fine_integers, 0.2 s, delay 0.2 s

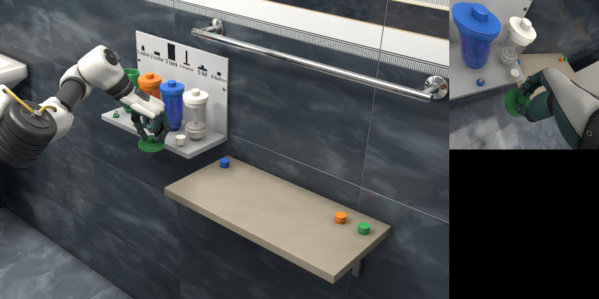R 386 -511 108, 8 3 -100, 38 -93 0, 14, tips 15 33 124, 24 62 125, 6 62 125, -10 43 56, -22 42 51. Base. Camera -782 -1154 760, 83 32 -46, 37 -93 2
38631,-51065,10840,-30650,-6048,-1362,1433,1539,3265,12380,2415,6155,12490,586,6242,12515,-991,4286,5598,-2169,4159,5075,0,0,0

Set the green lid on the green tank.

38743,-51117,10759,-30653,-6045,-1364,0,1609,4423,12003,2339,5741,12374,608,5587,12276,-1003,4312,5583,-2132,4161,5071,4901,8282,-679
